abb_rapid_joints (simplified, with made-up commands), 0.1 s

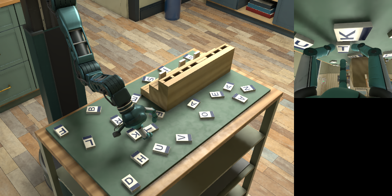R joints 9 40 79 14 -86 -144, 632 25 891, 2 57 -82, -86 43 28, 51, tips 0 -33 152, 30 17 152, -29 17 152. Torso joints 610. Base. Camera 1337 -547 1776, -60 49 -63, 63 78 0
MoveAbsJ [8.9,40.2,78.5,14.3,-85.6,-143.6], v10, fine, tool0;
g_MoveTo 50.6;
Set_thumb [0.0,-33.5,152.4];
Set_index [29.6,17.1,152.2];
Set_middle [-28.7,16.6,152.2];
Set_torso [609.7];
Set_base [0.0,0.0,0.0];

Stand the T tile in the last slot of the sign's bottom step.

MoveAbsJ [9.0,40.1,78.9,14.3,-85.9,-143.5], v20, fine, tool0;
g_MoveTo 48.0;
Set_thumb [0.0,-30.4,152.4];
Set_index [27.6,16.1,152.2];
Set_middle [-26.7,15.6,152.2];
Set_base [-0.2,0.0,0.0];
